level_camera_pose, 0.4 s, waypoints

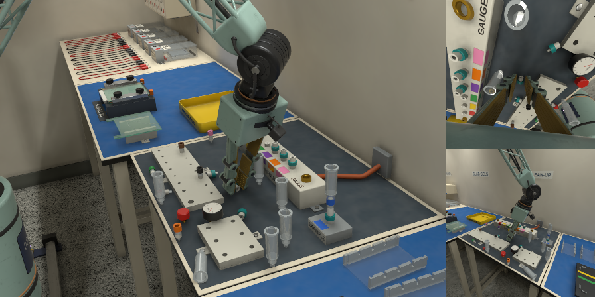R -9 571 1002, -20 94 28, -80 0 -59, 26. Base. Camera 600, -3 44 90, 100 7 0
R498643501480594528420500441026 B500500500

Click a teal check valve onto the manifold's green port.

R498643500480594528420500441001
